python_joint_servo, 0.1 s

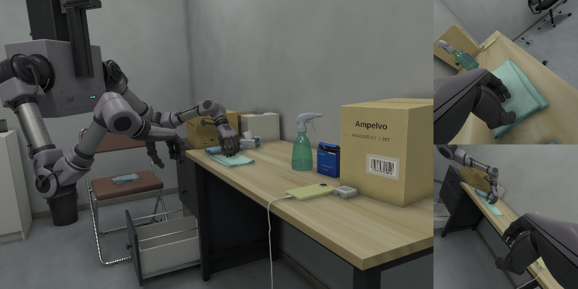R joints 16 7 124 58 -101 -35, 471 -131 876, 12 29 -95, 35 88 31, 36, tips 15 22 124, 23 72 125, 5 72 125, -13 73 122, -34 73 109. L joints 12 42 97 69 -78 -41, 500 411 768, 2 -2 -100, -67 74 -3, 29, tips 15 -24 124, 22 -67 126, 5 -67 125, -12 -66 122, -32 -68 109. Torso joints 338. Base. Camera 923 -1013 1108, -31 93 -19, 95 30 -6
right.servo_j([0.284, 0.124, 2.168, 1.014, -1.761, -0.617])
right.gripper.move(0.036)
right.move_thumb(0.015, 0.022, 0.124)
right.move_index(0.023, 0.072, 0.125)
right.move_middle(0.005, 0.072, 0.125)
right.move_ring(-0.013, 0.073, 0.122)
right.move_little(-0.034, 0.073, 0.109)
left.servo_j([0.202, 0.734, 1.701, 1.204, -1.353, -0.720])
left.gripper.move(0.029)
left.move_thumb(0.015, -0.024, 0.124)
left.move_index(0.022, -0.067, 0.126)
left.move_middle(0.005, -0.067, 0.125)
left.move_ring(-0.012, -0.066, 0.122)
left.move_little(-0.032, -0.068, 0.109)
torso.move(0.338)
base.move(0.000, 0.000, 0.000)

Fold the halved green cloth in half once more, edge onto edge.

right.servo_j([0.284, 0.127, 2.169, 1.018, -1.761, -0.614])
right.move_thumb(0.015, 0.021, 0.124)
right.move_middle(0.005, 0.073, 0.125)
right.move_little(-0.033, 0.074, 0.109)
left.servo_j([0.207, 0.718, 1.695, 1.192, -1.357, -0.722])
left.gripper.move(0.021)
left.move_thumb(0.015, -0.028, 0.124)
left.move_index(0.021, -0.061, 0.126)
left.move_middle(0.005, -0.062, 0.125)
left.move_ring(-0.011, -0.060, 0.121)
left.move_little(-0.031, -0.063, 0.109)
